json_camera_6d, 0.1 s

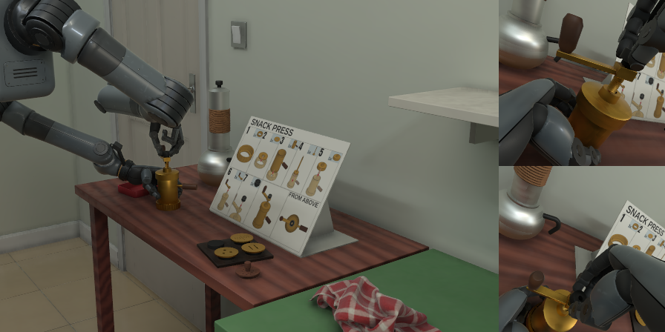R -234 -43 1850, 0 96 27, 99 -4 15, 13, tips 17 29 124, 25 60 125, 6 58 124, -14 43 57. L -236 77 1884, 54 64 -55, -79 17 -59, 49, tips 17 -13 123, 26 -79 125, 6 -80 125, -14 -43 57. Base. Camera 616, 0 -96 -27
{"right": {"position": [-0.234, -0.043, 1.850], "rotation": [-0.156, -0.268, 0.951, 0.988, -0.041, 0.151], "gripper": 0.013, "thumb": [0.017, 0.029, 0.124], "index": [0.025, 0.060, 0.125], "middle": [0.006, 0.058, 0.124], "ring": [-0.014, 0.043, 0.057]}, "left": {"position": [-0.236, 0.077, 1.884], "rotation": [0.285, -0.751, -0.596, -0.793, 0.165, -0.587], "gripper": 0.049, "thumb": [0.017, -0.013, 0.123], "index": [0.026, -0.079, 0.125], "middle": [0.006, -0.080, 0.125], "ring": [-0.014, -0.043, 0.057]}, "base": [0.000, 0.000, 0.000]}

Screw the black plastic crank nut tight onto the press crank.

{"right": {"position": [-0.234, -0.039, 1.850], "rotation": [-0.069, -0.262, 0.963, 0.998, -0.016, 0.067], "gripper": 0.000, "thumb": [0.021, 0.061, 0.111], "index": [0.023, 0.042, 0.118], "middle": [0.006, 0.045, 0.118], "ring": [-0.013, 0.043, 0.057]}, "left": {"position": [-0.236, 0.077, 1.883], "rotation": [0.286, -0.752, -0.594, -0.792, 0.163, -0.588], "gripper": 0.035, "thumb": [0.022, -0.056, 0.110], "index": [0.024, -0.057, 0.120], "middle": [0.006, -0.057, 0.118], "ring": [-0.013, -0.043, 0.057]}, "base": [0.000, 0.000, 0.000]}
